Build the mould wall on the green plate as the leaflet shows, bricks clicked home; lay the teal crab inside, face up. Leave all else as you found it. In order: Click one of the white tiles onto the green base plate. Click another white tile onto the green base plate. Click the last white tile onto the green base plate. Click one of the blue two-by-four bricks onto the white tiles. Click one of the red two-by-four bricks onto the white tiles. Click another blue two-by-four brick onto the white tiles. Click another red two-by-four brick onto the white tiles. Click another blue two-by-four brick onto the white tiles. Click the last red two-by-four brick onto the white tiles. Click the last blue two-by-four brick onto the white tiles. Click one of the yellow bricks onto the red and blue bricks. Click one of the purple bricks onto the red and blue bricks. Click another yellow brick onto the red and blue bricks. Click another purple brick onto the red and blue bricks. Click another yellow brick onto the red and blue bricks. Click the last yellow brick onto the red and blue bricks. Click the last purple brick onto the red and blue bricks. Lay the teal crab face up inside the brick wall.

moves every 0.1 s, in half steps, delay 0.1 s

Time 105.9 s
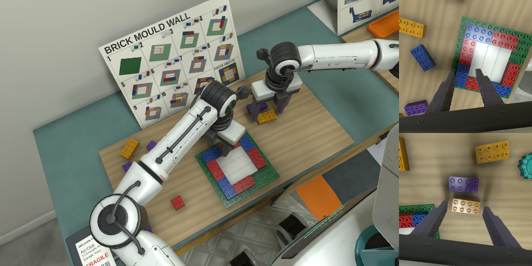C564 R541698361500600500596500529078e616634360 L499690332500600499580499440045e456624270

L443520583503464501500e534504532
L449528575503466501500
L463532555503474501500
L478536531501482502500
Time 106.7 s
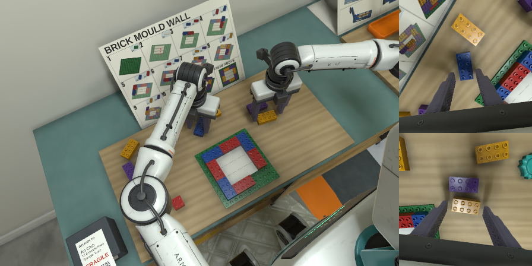C564 R541698361500600500596500529078e616634360 L486698351500600500595500469045e466628279

L503512501
L503522501
L502526499
L500520500
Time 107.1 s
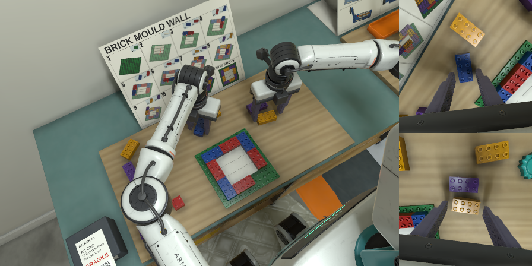C564 R541698361500600499596500529078e616634360 L486701351499600500595501468045e466630279

L500510500
hold
L500500500499500498460
L500500500499500498460
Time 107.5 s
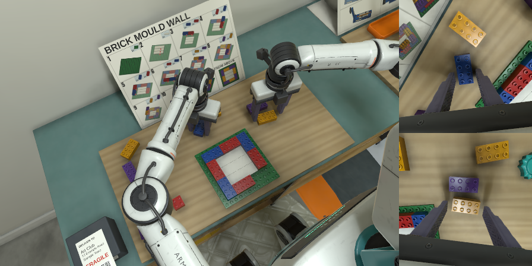C564 R541698361500600499596500529078e616634360 L486703351499600500595501468045e466631279

L502500499500500500460
hold
L500500500500500500469
hold
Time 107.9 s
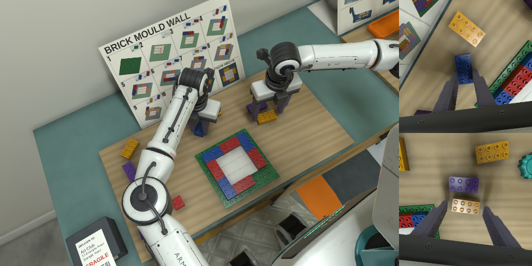C564 R541698361500600499596500529078e616634360 L486703351500600500595500468030e466631279

L500496500
L500476500
L504452496500504500500
L526442476500516500500
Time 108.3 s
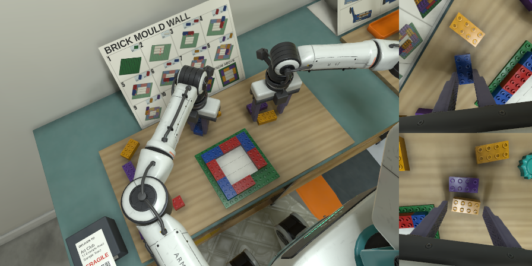C564 R541698361500600499596500529078e616634360 L486700351500600500595500468030e466630279

L552446451500530500500e473468478
L568460434500536500500e472472476
L576476428499536498500e479482481
L580490424497536499500
